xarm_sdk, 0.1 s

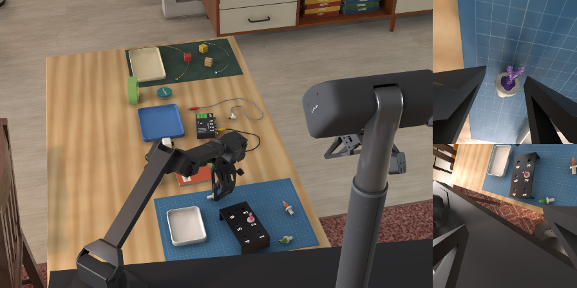R 253 -98 1071, 18 67 -72, 59 -66 -47, 66. L 494 171 749, 0 32 -95, -100 -1 0, 35. Camera -881 284 2050, 78 -7 -63, -10 -100 -1
right.set_servo_cartesian([253.2, -97.8, 1071.2, -147.1, -31.1, 23.3])
right.set_gripper_position(850)
left.set_servo_cartesian([494.2, 171.3, 748.9, -179.8, 18.5, -89.1])
left.set_gripper_position(447)

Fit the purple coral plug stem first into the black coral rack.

right.set_servo_cartesian([253.2, -97.7, 1071.2, -147.2, -31.0, 23.4])
left.set_servo_cartesian([495.1, 170.6, 748.7, -179.5, 18.3, -89.0])
left.set_gripper_position(444)
